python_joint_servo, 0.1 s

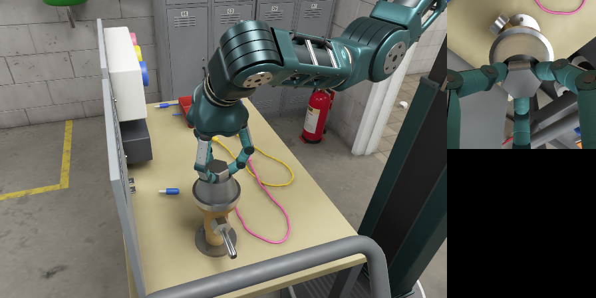R joints -12 45 62 -41 -103 -101, 609 37 204, 0 0 -100, -19 98 0, 32, tips 0 -25 151, 21 12 152, -21 12 151. Torso joints 817. Camera 781 454 583, -32 -73 -60, -92 39 3
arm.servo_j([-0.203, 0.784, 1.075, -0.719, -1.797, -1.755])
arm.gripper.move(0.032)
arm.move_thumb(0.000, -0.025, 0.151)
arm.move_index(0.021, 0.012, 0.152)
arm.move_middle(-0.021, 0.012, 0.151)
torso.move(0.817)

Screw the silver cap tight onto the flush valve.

arm.servo_j([-0.203, 0.792, 1.061, -0.721, -1.813, -1.725])
arm.gripper.move(0.018)
arm.move_thumb(0.000, 0.004, 0.134)
arm.move_index(-0.015, -0.011, 0.124)
arm.move_middle(0.013, -0.008, 0.126)
